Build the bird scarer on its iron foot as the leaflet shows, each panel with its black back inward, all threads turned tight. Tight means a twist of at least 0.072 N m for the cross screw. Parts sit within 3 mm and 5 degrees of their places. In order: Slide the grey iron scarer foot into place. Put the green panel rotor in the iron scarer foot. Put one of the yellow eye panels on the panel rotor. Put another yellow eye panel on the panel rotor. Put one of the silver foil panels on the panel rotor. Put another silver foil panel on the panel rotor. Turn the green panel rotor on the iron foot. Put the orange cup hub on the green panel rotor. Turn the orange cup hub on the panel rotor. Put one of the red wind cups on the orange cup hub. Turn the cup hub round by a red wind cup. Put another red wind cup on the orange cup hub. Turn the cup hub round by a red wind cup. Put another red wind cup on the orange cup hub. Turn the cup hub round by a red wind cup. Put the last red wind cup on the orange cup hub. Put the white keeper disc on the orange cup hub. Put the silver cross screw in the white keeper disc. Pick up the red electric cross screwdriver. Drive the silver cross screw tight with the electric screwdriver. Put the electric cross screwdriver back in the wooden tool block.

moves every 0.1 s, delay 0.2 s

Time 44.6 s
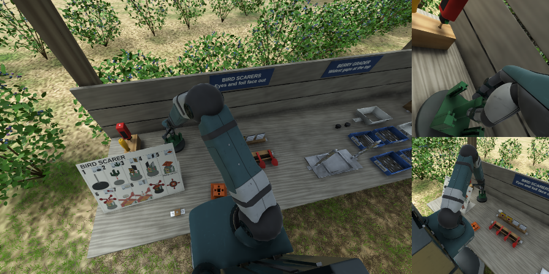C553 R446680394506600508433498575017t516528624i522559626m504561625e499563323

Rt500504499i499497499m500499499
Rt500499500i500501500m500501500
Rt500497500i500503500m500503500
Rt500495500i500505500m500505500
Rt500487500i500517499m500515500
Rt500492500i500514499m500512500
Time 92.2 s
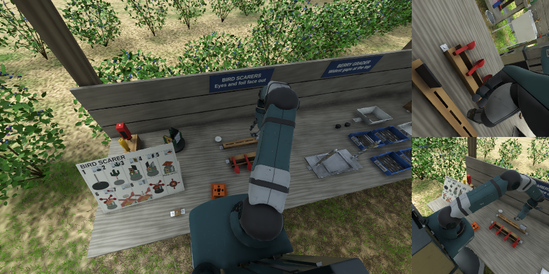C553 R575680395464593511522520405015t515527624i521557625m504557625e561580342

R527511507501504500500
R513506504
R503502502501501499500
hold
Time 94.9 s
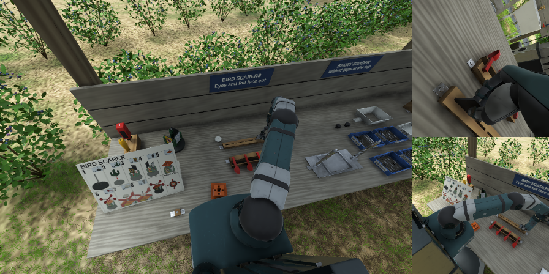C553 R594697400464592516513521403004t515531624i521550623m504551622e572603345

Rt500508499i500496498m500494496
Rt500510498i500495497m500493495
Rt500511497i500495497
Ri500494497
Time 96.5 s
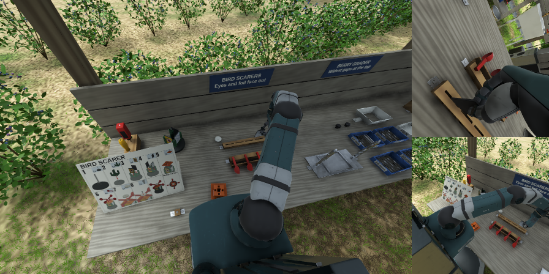C553 R591687400462591516519525405000t515532625i521546621m507547619e569592344

R452484505513470505500
R451484505513469505500
R450484505512469504500
R450484505512469503500
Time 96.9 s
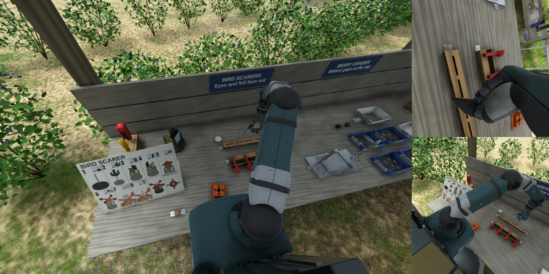C553 R570680402448584513554545428000t515532625i521546621m507547619e558575341

R450484506512468503500
R449485506512468503500
R449485506511468502500
R448485505511468501500
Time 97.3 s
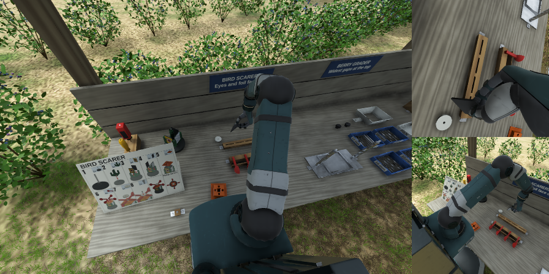C553 R548673404440580501576557469000t515532625i521546621m507547619e546564336

R448485505511468501500
R447486505512468501500
R447486505511468500500
R446486505511469500500
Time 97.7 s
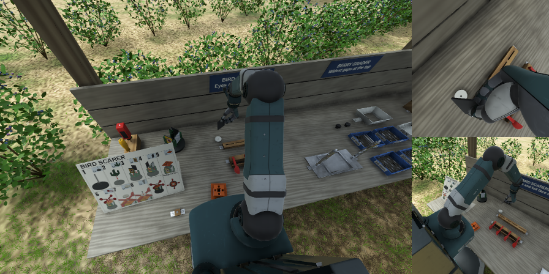C553 R528668406441579488579561511000t515532625i521546621m507547619e536558331

R445487504511469499500
R444488503512468499500
R445488502512468498500
R445488502512468498500
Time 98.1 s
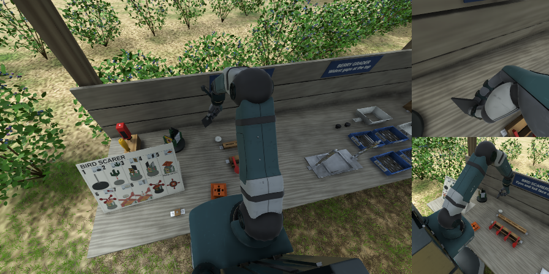C553 R503661408452583473560554559000t515532625i521546621m507547619e527555328

R445489501512469498500
R445490500511469497500
R446491499511469496500
R447493498512469496500
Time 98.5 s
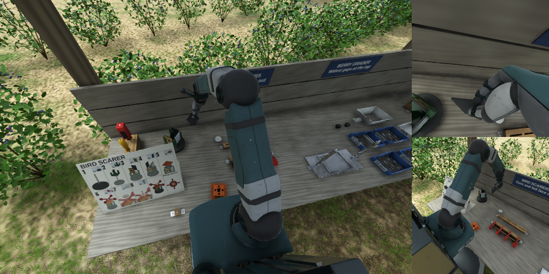C553 R481657409468590469526539588000t515532625i521546621m507547619e518555325

R449495496513469496500
R452496494512469495500
R455498493512469493500
R459502492512469492500
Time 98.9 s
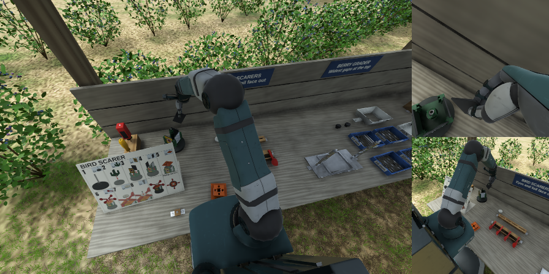C553 R460654408488596475484523596000t515532625i521546621m507547619e510557324

R463505490511469492500
R469508487510470491500
R475512486510470490500
R484517485508472489500
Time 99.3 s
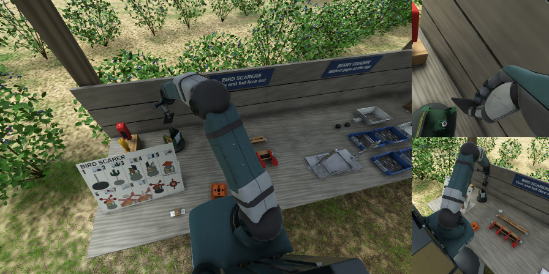C553 R443654406508599491444512582000t515532625i521546621m507547619e502560323

R492522485506476489500
R498522488504482492500
R501520492502489495500
R502512496500495497500
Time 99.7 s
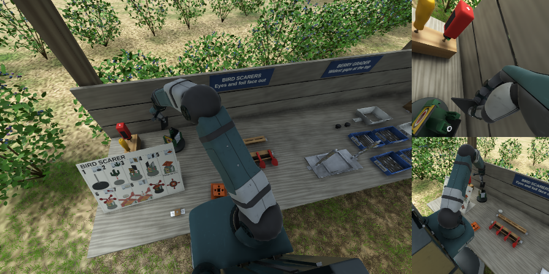C553 R437661401524597509418515555000t515532625i521546621m507547619e497563322

hold
hold
hold
hold
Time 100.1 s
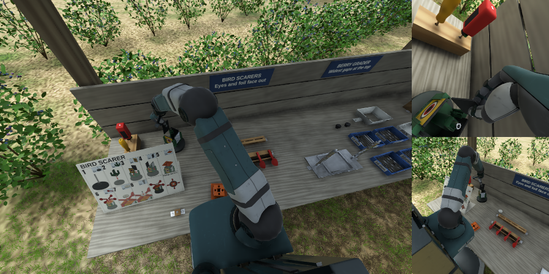C553 R437667399528595514413519546000t515532625i521546621m507547619e496564322

R501504500501500501500
R502507499502499501500
R502509499502499501500
R501509500
R500510500
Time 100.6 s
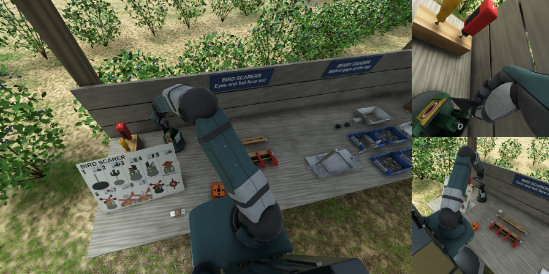C553 R437668399527595515413517546000t515532625i521546621m507547619e496564322

R500508500
hold
hold
R500500500
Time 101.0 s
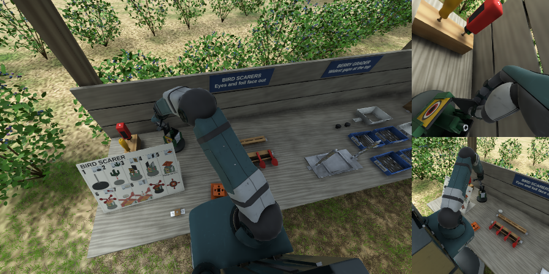C553 R438672399526595516413516546000t515532625i521546621m507547619e495566323

hold
R500501500
R499505498501497499500
R498510496502494498500
R498514495503493497500
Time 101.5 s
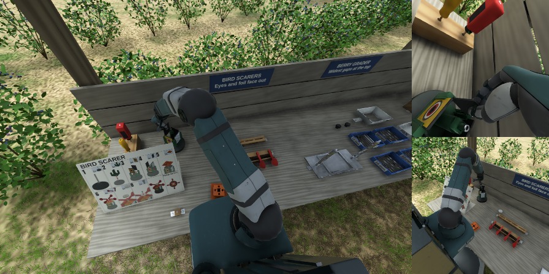C553 R437673399526595516413516546000t515532625i521546621m507547619e495566323

R498515495503492497500
R498517496502494498500
R499518498
R500515500
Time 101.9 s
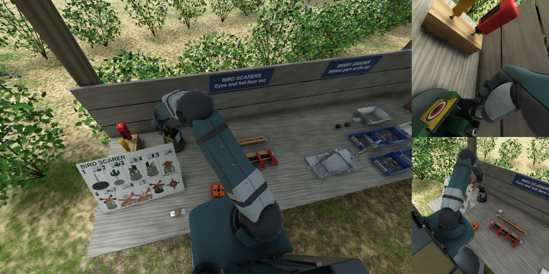C553 R437678397528593522409518538000t515532625i521546621m507547619e493568324

R500511500
hold
hold
hold
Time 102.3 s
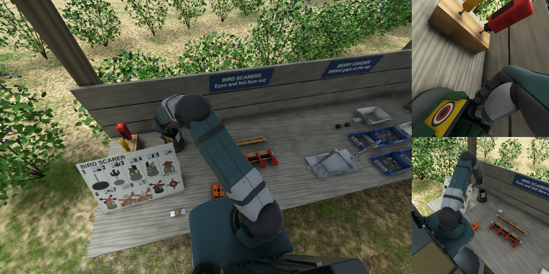C553 R437684397528593523409519536000t515532625i521546621m507547619e492572325

hold
Rt500494500i500507503m501507504
Rt501495499
Rt502495499i500508503m501507504
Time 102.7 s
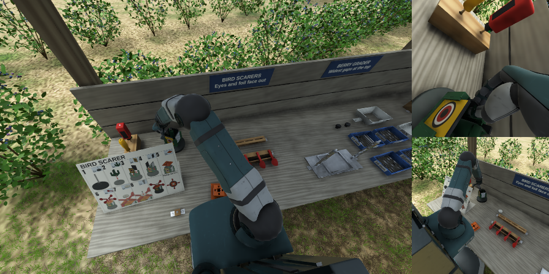C553 R436684397528593523409519536000t515532625i521546621m507547619e491572325

Rt500494500i500507503m500506504
Rt499498500i500504501
Rt499500500i500502501m499502502
Rt499502500
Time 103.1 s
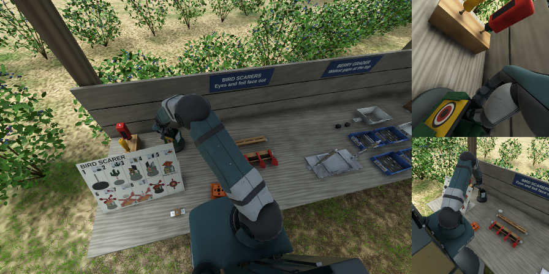C553 R436684397528593523409519536015t516526624i521556625m508556624e491572325

Rt500502500m499500500
Rm499500500
Rm499500500
Rm499500500
Rm499500500
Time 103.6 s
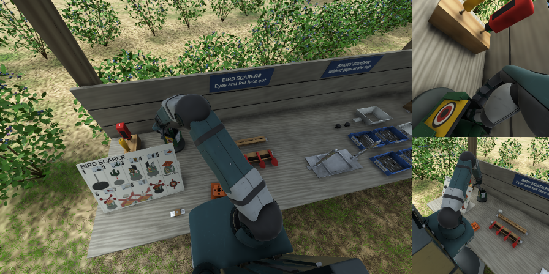C553 R436684397528593523409519536015t515527624i521557625m506557625e491572325

Rm499500500
R500498500m499500500
R500488501
R500479502499502501500
R499479508496509503500
R497486515492517505500
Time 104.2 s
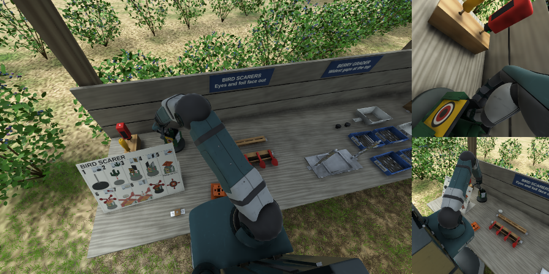C553 R436683397528593523409519536015t515527624i521557625m504557625e492571325

R495494522488524507500
R495499525487528508500
R496502523488527507500
R497506519490523506500
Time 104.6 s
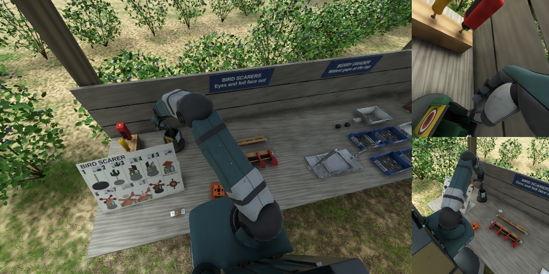C553 R435676402525596507418518554015t515528624i521557625m504557625e493572327

R499514512494515504500
R501521507498508502500
R504521505499505502500
R507517506499506502500
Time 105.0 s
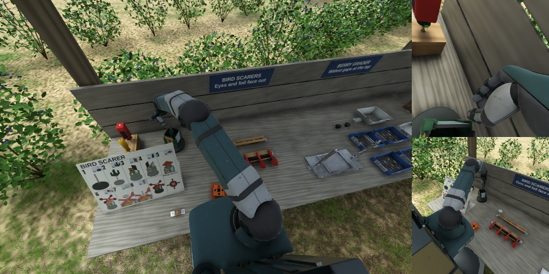C553 R433679409516598486438521575014t515528624i521557625m504557625e492583332

R513509509498510503500
R519504511498515504500
R523500510498517505500
R524500507498517506500
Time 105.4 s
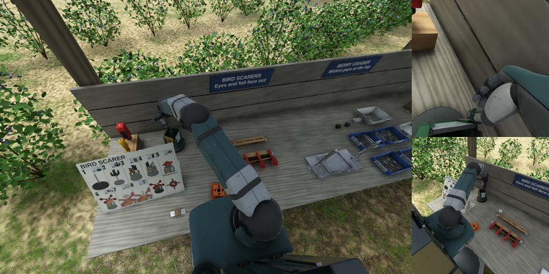C553 R436686412512598482446521581014t515528624i521557625m504557625e492587335

R524500504498517506500
R524500502498516506500
R521500500498514505500t499499500
R517499499499510504500
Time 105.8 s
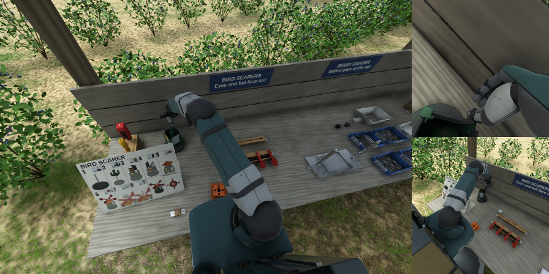C553 R444687414500598478463520591014t515528624i521557625m504557625e497583336

hold
R502497501
R499494502499499499500t501500500
R499490502
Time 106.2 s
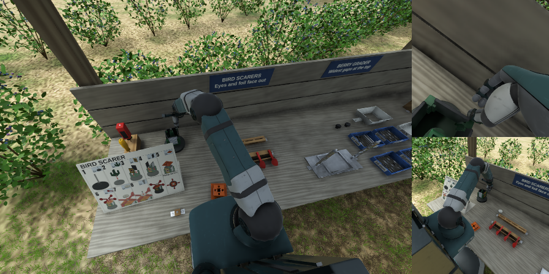C553 R451686414489597477479520596015t515527624i521557625m504557625e501579336

R499483501500499500500
R500478500
R500477500
R500480500
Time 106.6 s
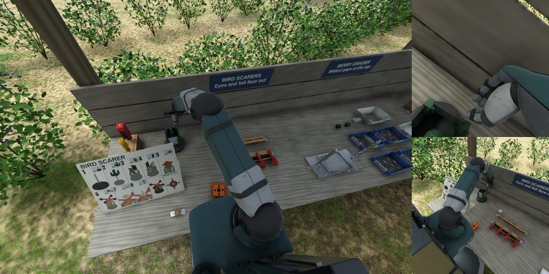C553 R451682415490597477478521595015t515527624i521557625m504557625e501577335

R500488500
hold
hold
R500500500
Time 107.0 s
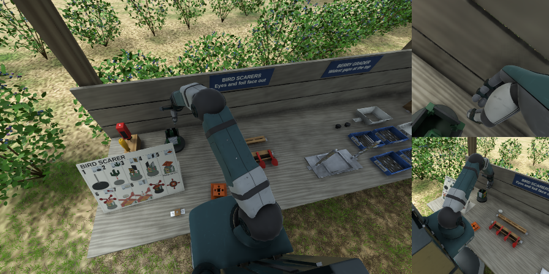C553 R451674415490597477478520595015t515527624i521557625m504557625e502573333

hold
R500497500
R500492500e500492500
R500486500e500486500
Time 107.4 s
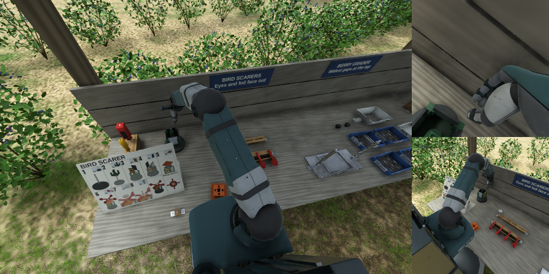C553 R451674415490597477478521595015t515527624i521557625m504557625e502573333

R500481500e500481500
R501478500e500479500
R500474500e501476499
R500475500e501477499
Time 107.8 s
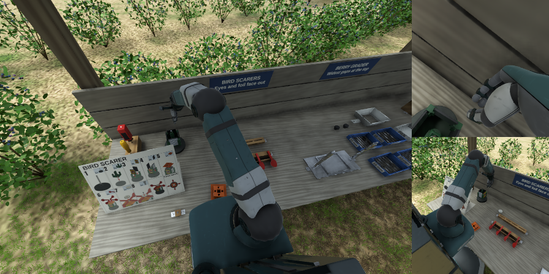C553 R451673415490597477478521595015t515527624i521557625m504557625e502573333

R500477500e500478500
R500479500e500479500
R500481500e500480500
R500480500e500480500
